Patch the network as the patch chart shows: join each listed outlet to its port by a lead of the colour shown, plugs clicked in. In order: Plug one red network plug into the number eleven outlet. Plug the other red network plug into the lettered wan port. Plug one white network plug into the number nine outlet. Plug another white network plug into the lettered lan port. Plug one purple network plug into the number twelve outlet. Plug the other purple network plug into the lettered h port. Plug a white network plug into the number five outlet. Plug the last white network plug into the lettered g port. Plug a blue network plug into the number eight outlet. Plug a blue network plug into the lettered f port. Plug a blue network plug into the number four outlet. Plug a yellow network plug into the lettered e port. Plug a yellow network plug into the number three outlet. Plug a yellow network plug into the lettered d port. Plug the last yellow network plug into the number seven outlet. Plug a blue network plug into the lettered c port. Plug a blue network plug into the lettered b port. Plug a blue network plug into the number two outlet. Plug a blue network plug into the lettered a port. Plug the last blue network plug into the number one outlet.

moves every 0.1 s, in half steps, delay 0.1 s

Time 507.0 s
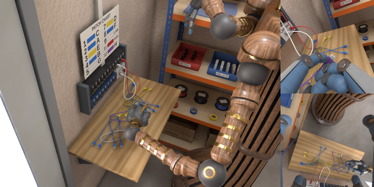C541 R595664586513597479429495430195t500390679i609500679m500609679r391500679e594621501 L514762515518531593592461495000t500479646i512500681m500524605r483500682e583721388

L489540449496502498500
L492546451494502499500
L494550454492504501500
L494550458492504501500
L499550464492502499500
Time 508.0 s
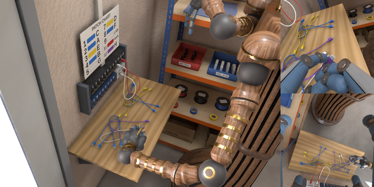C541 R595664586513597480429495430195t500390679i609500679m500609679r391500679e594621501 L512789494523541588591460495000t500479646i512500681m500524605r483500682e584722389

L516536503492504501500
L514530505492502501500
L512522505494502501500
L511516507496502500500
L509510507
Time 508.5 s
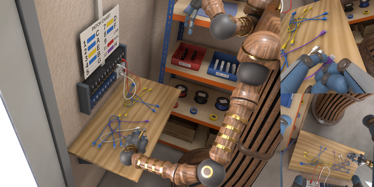C541 R595664586513597480429495430195t500390679i609500679m500609679r391500679e594621501 L516799494526546585591459495000t500479646i512500680m500525604r483500682e583723391

L506504503498500500500
L504500502498500500500
hold
hold
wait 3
L500496500
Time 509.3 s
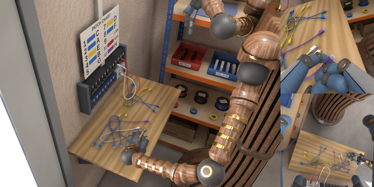C541 R595664586513597480429495430195t500390679i609500679m500609679r391500679e594621501 L517800495526547584591459495000t500479646i512500680m500524604r483500682e582724391

hold
hold
hold
L502500502492502505500
L502504502485506507500
L502508502479510512500
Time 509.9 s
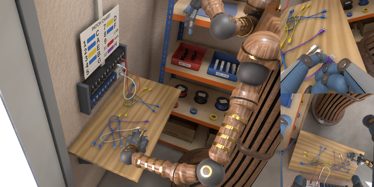C541 R595664586513597480429495430195t500390679i609500679m500609679r391500679e594621501 L516800495526548584591459495000t500479646i512500680m500525604r483500682e582723390

L502508504473512516500
L502508504469512517500
L502508504471512517500
L502508502477512514500
L502504502483508510500
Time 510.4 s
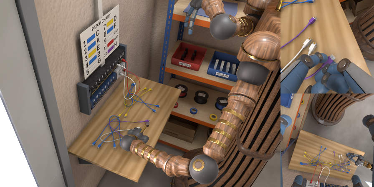C541 R594664586513597480429495430195t500390679i609500679m500609679r391500679e594621501 L516804495526571565596471494000t500479646i512500680m500524604r483500682e571711388

L502502502490504505500
hold
hold
hold
Lt500495493i508500501r492500501
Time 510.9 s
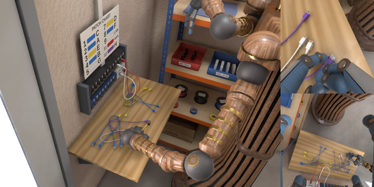C541 R595664586513597480429495430195t500390679i609500679m500609679r391500679e594621500 L516805495525577558597475492000t500479646i512500680m500524605r483500682e567707388

Lt500495493
Lr492500501
Li507500501r492500500
Lt500495494i502500500r492500500
Lt500495495
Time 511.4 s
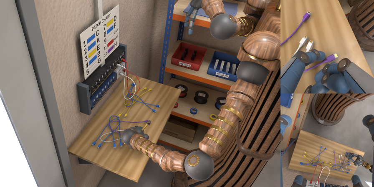C541 R595664586513597479429495430195t500390679i609500679m500609679r391500679e594621501 L516805495525577558597475492000t500479645i520500681m500525604r479500680e567707388

Lt500495495i499500500r492500500
Lt500495496r493499500
Li499500500r494499500
Lt500495496r497498502
Lr501498502
Lt500495495r508497500
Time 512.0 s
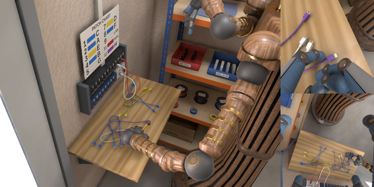C541 R595664586513597480429495430195t500390679i609500679m500609679r391500679e594621501 L516805495525577558596475492000t500479649i520500681m500525604r475500677e567707388

L502498502t500494492r508497500
L502494500498500500500t500495492
L502488498494500501500t500495492i501500499r499501501
L500482498488500503500t500495493i502500499r496502501
L500476500484502503500t500495494i503500499r495502501
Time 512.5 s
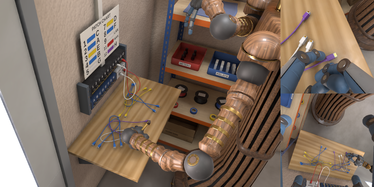C541 R594664586513597480429495430195t500390679i609500679m500609679r391500679e594621501 L516804494525579557597475493000t500479647i519500681m500524604r483498678e566705387

L503470506478502504500t500495495i502500499
L503468510472500506500t500495495
L506468518469500509500t500495496
L508470525469500511500t500495495
L508472527473500510500t500495492
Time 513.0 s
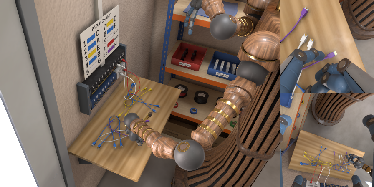C541 R595664586513597480429495430195t500390679i609500679m500609679r391500679e594621501 L516798495521589540598478497000t500479648i521500679m500524605r478500679e553690390

L508476523477500508500t500495492
L507482515483500508500t500495492
L507488511488500505500t500495493
L505492506
L504496504498500500500t500495494
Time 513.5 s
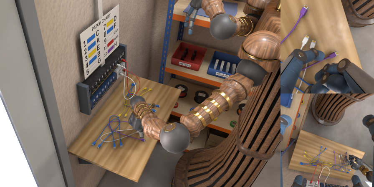C541 R595664586513597480429495430195t500390679i609500679m500609679r391500679e594621500 L517792500513597519599487501000t500479646i522500679m500524604r478500679e541679398

hold
Lt500495495
Lt500495495
L502498500t500495496
L503496506t500495496
L503494516498498502500t500495495
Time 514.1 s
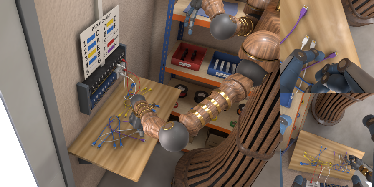C541 R595664586513597479429495430195t500390679i609500679m500609679r391500679e594621500 L517792500513598518599487501000t500479649i522500679m500524605r478500679e540679399

L507490532494496505500t500495492
L511486551492494505500
L513484573491492507500t500495492
L514484589487488511500
L517486599485486511500t500495494e447512603
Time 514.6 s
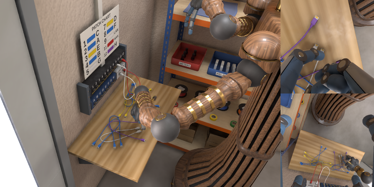C541 R595664586513597480429495430195t500390679i609500679m500609679r391500679e594621500 L519789513507599512599492508000t500479647i522500679m500524604r478500679e533679409

L519486603487488511500t500495495e452516613
L522496594489488511500t500495495e462518610
L527512580489490509500t500495496e475528601
L532526561493492507500e487532581
L534536541497496506500
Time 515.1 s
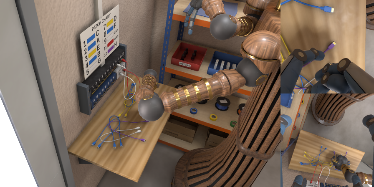C541 R595664586513597480429495430195t500390679i609500679m500609679r391500679e594621500 L524790538498600500598502519000t500479649i522500679m500524605r478500679e521683438

L528536524498498504500t500494492
L523530512t500495492
L514520505t500495492
L508508501
hold
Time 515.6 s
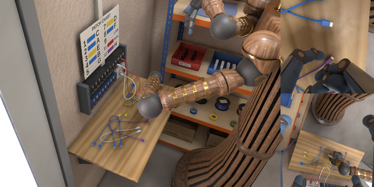C541 R595664586513597480429495430195t500390679i609500679m500609679r391500679e594621500 L529798542496600498598505521000t500479647i522500679m500524604r478500679e521690448

hold
Lt500495495
Li498500500r502500500
Lt500495496
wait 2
Lt500494492
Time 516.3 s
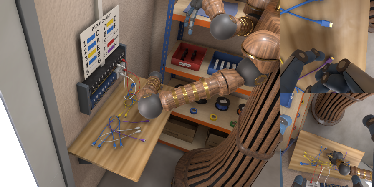C541 R595664586513597480429495430195t500390679i609500679m500609679r391500679e594621500 L529798542496600499598504521000t500479648i520500679m500524605r480500679e521690447

Lt500495492
Lt500495492
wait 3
L499504494500500498500t500495495
L495510488t500495496
L490516483502498496500t500495495
L488522477502496496500t500495492
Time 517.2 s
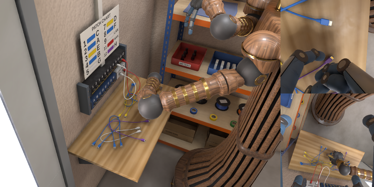C541 R595664586513597479429495430195t500390679i609500679m500609679r391500679e594621500 L529799541497600499598503521000t500479648i520500679m500524605r480500679e522690446

L490524477502498496500
L492524483502498496500t500495492
L495520490
L500514496
L502506500t500495495
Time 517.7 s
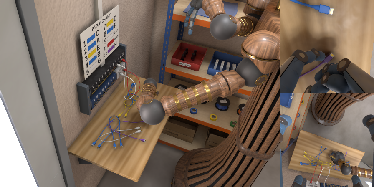C541 R595664586513597480429495430195t500390679i609500679m500609679r391500679e594621500 L526806536501600500597499523000t500479646i520500679m500524604r480500679e524692441

L502500502500500500500
Lt500495496
hold
Lt500495496
L502500500t500495495
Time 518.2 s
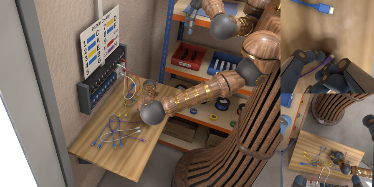C541 R595664586513597479429495430195t500390679i609500679m500609679r391500679e594621500 L526807536501600500597499523000t500479649i520500679m500525604r480500679e524693441

Lt500495492
L502502502t500495492e504510498
L502502502500500498500t500495492
L502502500t500495493
hold
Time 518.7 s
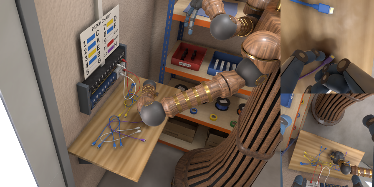C541 R595664586513597480429495430195t500390679i609500679m500609679r391500679e594621500 L526807536502600500597498523000t500479646i520500679m500524604r480500679e524694441

hold
Lt500495495
hold
Lt500495496
Li492500499r508500499
Lt500495492
Lt500495492i492500499r508500499
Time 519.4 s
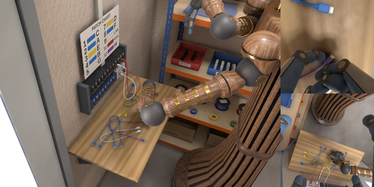C541 R595664586513597479429495430195t500390679i609500679m500609679r391500679e594621500 L526808536502600500597498523000t500479648i517500679m500524605r483500679e524694441

Lt500495492i492501499r508501499
hold
Lr508501499
Li490501497r509501498
Lt500495495i488502495r511501496
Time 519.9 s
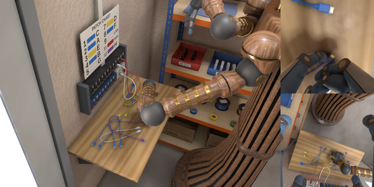C541 R595664586513597480429495430195t500390679i609500679m500609679r391500679e594621500 L525807536502600500597498523000t500479646i514500681m500525604r485500681e524694441

Lt500495496i484501492r515501492
Lt500495496i485501492r513501493
hold
L504504502
hold
Lt500495492i496499497r504500497
L504498502i497499498r504499497
L504492502
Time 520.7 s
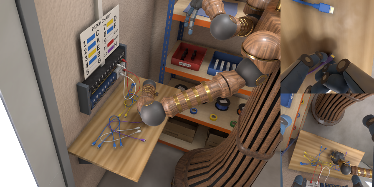C541 R595664586513597480429495430195t500390679i609500679m500609679r391500679e594621500 L525807536502600500597498523000t500479648i514500682m500524605r486500682e524694441

L504482502i495500496r508500495
L505474506500498500500t500495495i493500496r512500494
L510472517500496500500i490501494r515501492
L517474529500492500500
L524478542500488500500
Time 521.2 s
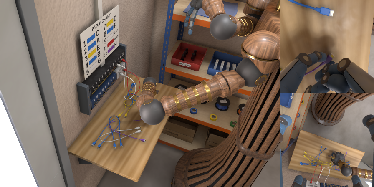C541 R595664586513597479429495430195t500390679i609500679m500609679r391500679e594621500 L526803537502600500597498524000t500479648i516500681m500525604r487500680e523692441

L531482553500484500500t500495492i492500496r503500498
L536486561500482500500t500495492i486500494r505499498e500524548
L536490563500480500500r507499496
L531496555500482502500r511499494
L526500546500486502500r516499491
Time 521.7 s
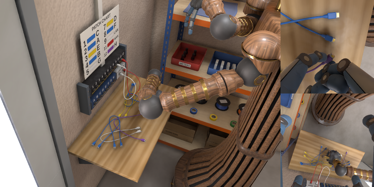C541 R595664586513597480429495430195t500390679i609500679m500609679r391500679e594621500 L534798552502600501592498540000t500479646i514500681m500524604r485500681e522696453

L519504532500490500500t500495495r517500491
L514510521500494500500
L509514511
L504514504
L502510500
